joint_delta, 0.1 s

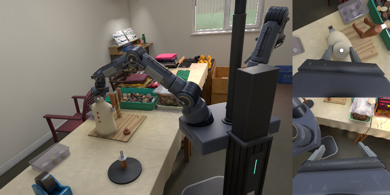R joints 111 -2 53 103 25 90 47, 281 -382 407, 23 65 -73, 94 -33 0, 110. L joints 38 38 -11 61 6 44 149, 525 648 280, 41 16 -90, 35 -94 0, 53. Torso joints 585. Base. Camera -765 636 816, 88 -22 -41, -29 -95 -11

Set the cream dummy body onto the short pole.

R500501500500500500499500 L497492498492500517502490 B500500500
